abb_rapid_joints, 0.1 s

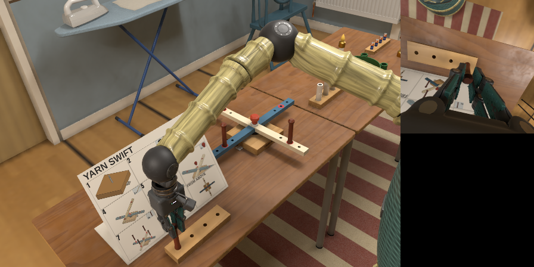R joints 112 3 69 88 -67 -72 99, 689 230 124, 0 -1 -100, 36 93 -1, 19. Torso joints 492. Base. Camera 238 751 959, 42 -67 -61, -88 -48 -9
MoveAbsJ [111.8,2.7,68.8,88.5,-66.8,-72.4,98.9], vmax, fine, tool0;
g_MoveTo 18.5;
Set_torso [491.6];
Set_base [0.0,0.0,0.0];

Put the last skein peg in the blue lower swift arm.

MoveAbsJ [112.9,3.0,69.2,88.6,-65.8,-73.0,98.6], vmax, fine, tool0;
g_MoveTo 0.0;
